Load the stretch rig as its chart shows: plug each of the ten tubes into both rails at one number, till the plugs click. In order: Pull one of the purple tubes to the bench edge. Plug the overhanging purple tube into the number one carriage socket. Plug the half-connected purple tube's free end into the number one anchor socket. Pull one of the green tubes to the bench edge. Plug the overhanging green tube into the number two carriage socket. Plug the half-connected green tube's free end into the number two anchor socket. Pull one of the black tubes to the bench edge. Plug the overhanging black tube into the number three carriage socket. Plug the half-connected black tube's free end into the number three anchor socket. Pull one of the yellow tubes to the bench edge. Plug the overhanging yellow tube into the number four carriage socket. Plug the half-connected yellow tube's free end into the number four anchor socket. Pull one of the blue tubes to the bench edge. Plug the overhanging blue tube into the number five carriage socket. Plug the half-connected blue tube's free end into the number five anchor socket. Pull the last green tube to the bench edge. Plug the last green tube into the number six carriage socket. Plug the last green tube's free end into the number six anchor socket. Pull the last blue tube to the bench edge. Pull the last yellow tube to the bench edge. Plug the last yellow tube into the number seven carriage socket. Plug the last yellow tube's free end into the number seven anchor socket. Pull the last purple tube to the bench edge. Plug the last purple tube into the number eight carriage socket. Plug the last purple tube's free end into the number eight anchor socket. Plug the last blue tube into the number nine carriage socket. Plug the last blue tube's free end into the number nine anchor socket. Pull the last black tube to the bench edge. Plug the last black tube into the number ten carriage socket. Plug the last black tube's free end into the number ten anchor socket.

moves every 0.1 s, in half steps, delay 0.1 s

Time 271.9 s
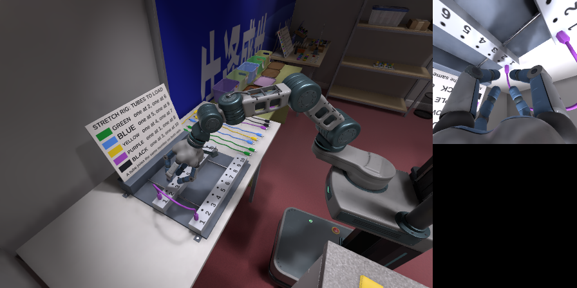C541 R470640369450585485462463415034t500474658i526500657m500526658r473500658e569572394

R608434508496492510500
R596442508496492510500
R570458505496494506500
R542476501498496502500
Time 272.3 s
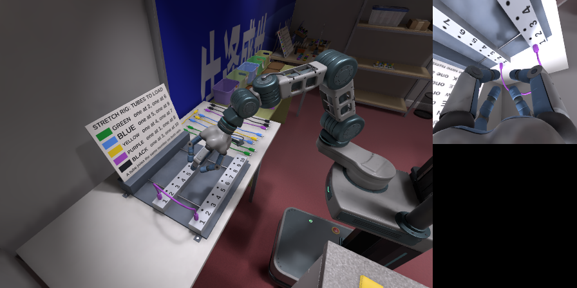C541 R492626371443580480471457414033t500474658i526500657m500526658r473500658e596556403

R518490500
hold
hold
hold
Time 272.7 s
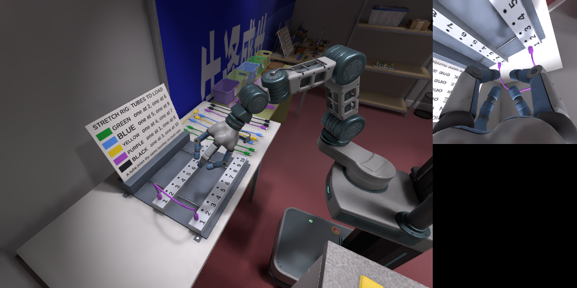C541 R495625371443580479472457414033t500474658i526500657m500526658r473500658e598555404

hold
Rt500495502i508500503m500506502r492500502
Rt500476506i535500506m500524506r466500506
Rt500457505i566500499m500548505r435500499
Rt500445499i576500487m500556499r424500487
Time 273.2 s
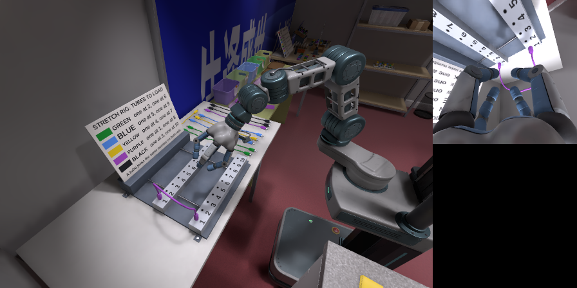C541 R494625371444580479472458414062t500459662i545500663m500539662r454500663e598555404

Rt500459495i558500481m500546494r442500481
Rt500475494
Ri514500491r485500490
Ri510500492r488500491
